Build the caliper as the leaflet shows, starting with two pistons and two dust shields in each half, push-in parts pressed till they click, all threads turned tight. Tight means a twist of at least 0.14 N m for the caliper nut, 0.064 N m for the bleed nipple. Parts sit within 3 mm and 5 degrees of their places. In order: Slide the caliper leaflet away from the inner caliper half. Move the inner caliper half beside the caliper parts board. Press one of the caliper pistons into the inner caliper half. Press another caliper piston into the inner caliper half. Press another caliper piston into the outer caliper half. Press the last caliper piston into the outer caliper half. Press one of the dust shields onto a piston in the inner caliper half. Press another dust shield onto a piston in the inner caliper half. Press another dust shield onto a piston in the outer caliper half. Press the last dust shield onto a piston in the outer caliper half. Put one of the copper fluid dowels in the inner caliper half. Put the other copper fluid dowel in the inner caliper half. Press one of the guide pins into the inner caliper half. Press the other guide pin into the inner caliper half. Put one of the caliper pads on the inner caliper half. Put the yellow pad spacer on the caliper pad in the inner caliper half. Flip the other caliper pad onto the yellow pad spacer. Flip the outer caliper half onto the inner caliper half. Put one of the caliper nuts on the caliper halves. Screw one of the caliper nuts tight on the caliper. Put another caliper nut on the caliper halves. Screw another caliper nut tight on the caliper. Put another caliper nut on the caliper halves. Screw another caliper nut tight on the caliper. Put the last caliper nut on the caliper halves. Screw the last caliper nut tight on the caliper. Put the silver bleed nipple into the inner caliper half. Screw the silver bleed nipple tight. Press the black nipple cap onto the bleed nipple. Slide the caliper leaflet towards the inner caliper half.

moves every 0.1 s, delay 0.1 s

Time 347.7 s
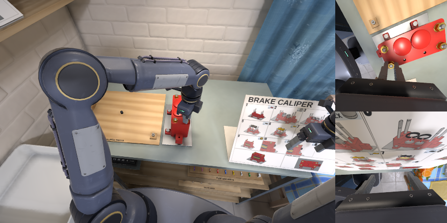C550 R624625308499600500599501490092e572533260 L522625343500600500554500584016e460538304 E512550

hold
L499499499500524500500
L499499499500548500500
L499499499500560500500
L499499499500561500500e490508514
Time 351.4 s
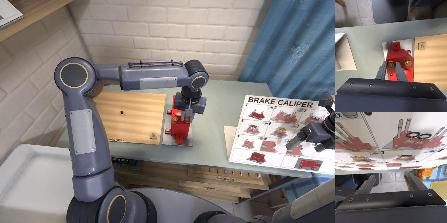C550 R624625308499600500599501490092e572533260 L522626343500600500400500509025e445558328 E512550

L500499499500438500500
L500499499500439500500e505488489
L499499500500438500500
L499500499500438500500
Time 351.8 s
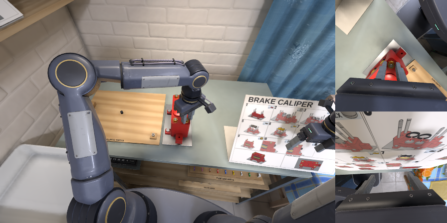C550 R624625308499600500599501490092e572533260 L522625343500600500429499429025e448552323 E512550

L499499499501438500500
L499499499501438500500
L499499499500439500500e507491491
L500499499500438500500
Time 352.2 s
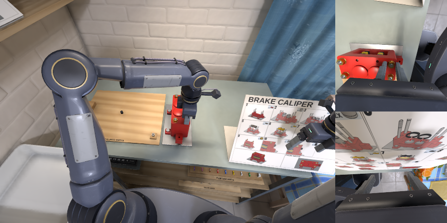C550 R624625308499600500599501490092e572533260 L522626343500600500519500402025e450547317 E512550

L499500499500440500500
L499499499500438500500
L499499499500439500500
L500499499500439500500
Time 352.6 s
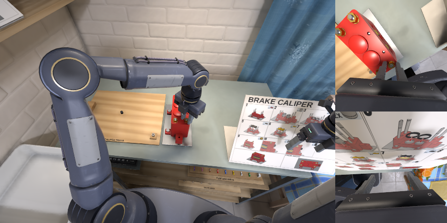C550 R624625308499600500599501490092e572533260 L522626343500600500582500442025e454543313 E512550

L500500499500438500500e507495491
L499499499500439500500
L498499500500439500500
L499499500501438500500
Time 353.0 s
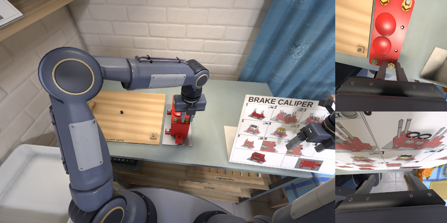C550 R624625308499600500599501490092e572533260 L522625343500600499597500526025e457541308 E512550

L500500499501438500500
L500499499500442500475
L499499499500462500500
hold
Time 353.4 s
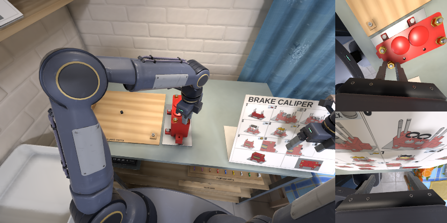C550 R624625308499600500599501490092e572533260 L522625343500600500553500585025e460538304 E512550

hold
hold
hold
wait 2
L499500499500524500500
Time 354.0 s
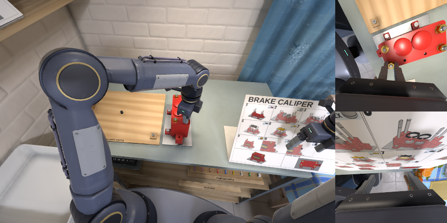C550 R624625308499600500599501490092e572533260 L522625343500600500552500586016e460538304 E512550

L499500499500549500500e491505511
L499500499500561500500
L499500499500561500500
L499500499500561500500
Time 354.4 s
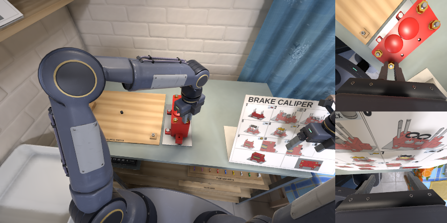C550 R624625308499600500599501490092e572533260 L522626343500600500596500526016e457541308 E512550

L499500499499563500500
L499500499499563500500
L499500499500563500500e491510514
L499500499500562500500
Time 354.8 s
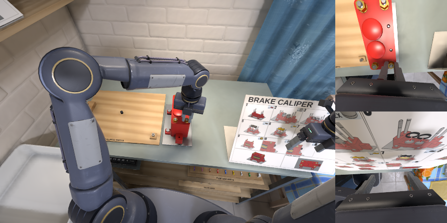C550 R624625308499600500599501490092e572533260 L522626343500600500587500451016e453544313 E512550

L499500499500561500500
L499500499500562500500
L499500499500563500500
L498500499500563500500
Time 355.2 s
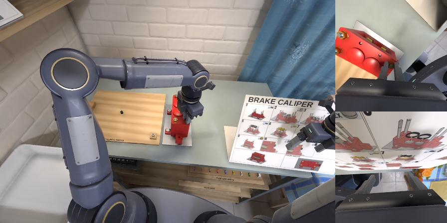C550 R624625308499600500599501490092e572533260 L522626343500600500506500400016e450547318 E512550

L498500500500562500500e492513515
L498500500500563500500
L499499500500562500500
L499499500500561500500
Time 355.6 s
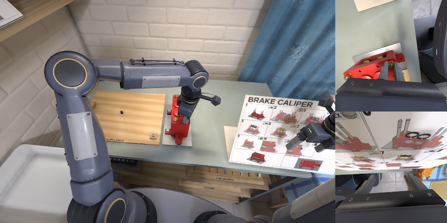C550 R624625308499600500599501490092e572533260 L522626343500600500435500424016e447552323 E512550

L499499500500562500500e494516514
L499499500500563500500
L499499500500563500500
L499499500500563500500
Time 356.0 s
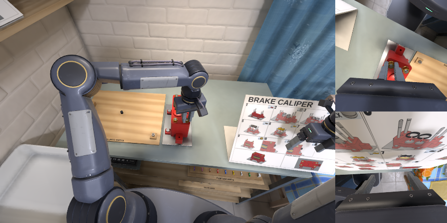C550 R624625308499600500599501490092e572533260 L522626343500600500400500502016e445558328 E512550

L499499500500562500500e496518514
L499499500500562500500
L499499500500558500510
L499499500500538500509
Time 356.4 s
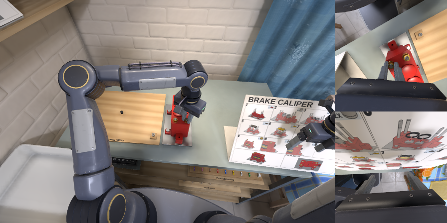C550 R624625308499600500599501490092e572533260 L522626343500600500438500579016e444565333 E512550

hold
L499500499500503500500
L500500498500496500500
L500500499500476500500e501496497
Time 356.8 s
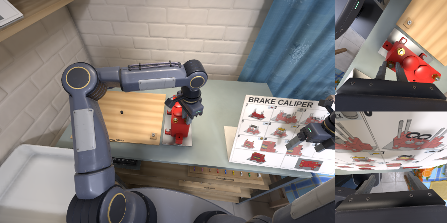C550 R624625308499600500599501490092e572533260 L522626343500600500456500590025e444566334 E512550

L500499499500453500500
L499499499500441500500
L499499499501439500500e503484488
L499499499501439500500
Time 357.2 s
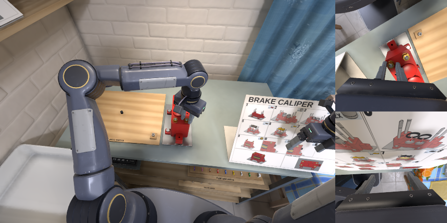C550 R624625308499600500599501490092e572533260 L522626343500600500411500546025e445560330 E512550

L499499499500438500500
L499499499500438500500
L500499499500440500500
L500499499500438500500e506488490
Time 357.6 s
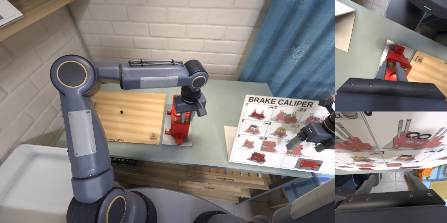C550 R624625308499600500599501490092e572533260 L522626343500600500408500462025e447553324 E512550

L499500499500439500500
L499500499500438500500
L499499499500438500500
L499499499500439500500
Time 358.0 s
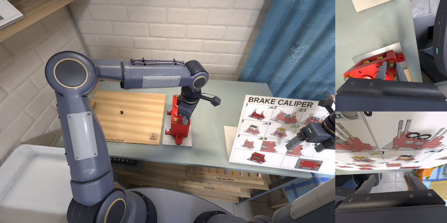C550 R624625308499600500599501490092e572533260 L522626343500600500470500405025e450549319 E512550

L499499499500438500500e507492490
L499499499500438500500
L499499500500439500500
L500499499500440500500
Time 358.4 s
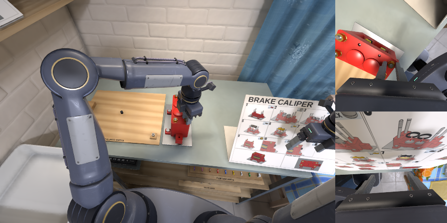C550 R624625308499600500599501490092e572533260 L522626343500600499554500416025e452545314 E512550

L500500499500438500500
L499500499500439500500
L499499499500439500500e507494491
L499499499500438500500
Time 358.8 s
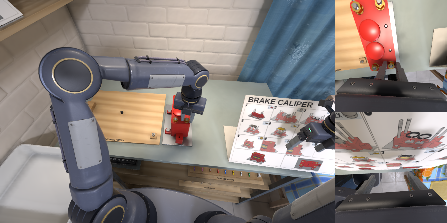C550 R624625308499600500599501490092e572533260 L522626343500600499599500487025e456541310 E512550

L499499499500438500500
L499499499500439500500
L499499499500443500475
L499500500500463500500
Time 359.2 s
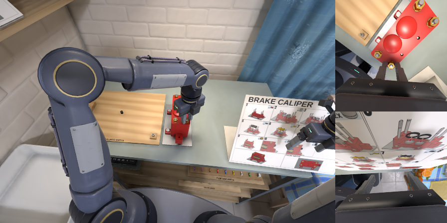C550 R624625308499600500599501490092e572533260 L522626343500600499574500568025e459539305 E512550

L499500499501486500500
hold
L499499499500500500500
hold
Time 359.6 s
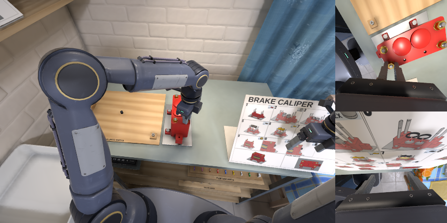C550 R624625308499600500599501490092e572533260 L522626343500600500557500582016e459539304 E512550

hold
hold
L499499499500524500500
L499499499500548500500e492506511
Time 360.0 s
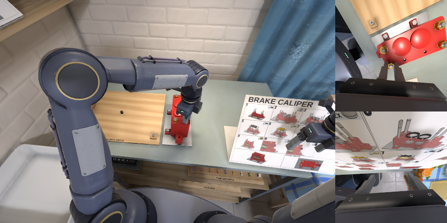C550 R624625308499600500599501490092e572533260 L522626343500600500565500576016e459539305 E512550

L499499499500561500500
L499499499500561500500
L499499499500561500500
L499499499500561500500
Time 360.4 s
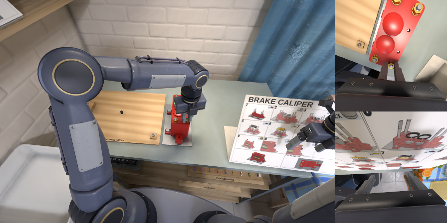C550 R624625308499600500599501490092e572533260 L522626343500600500600500499016e455541310 E512550

L499499499500561500500
L499499499500561500500e491509513
L499499499500560500500
L498499499500562500500
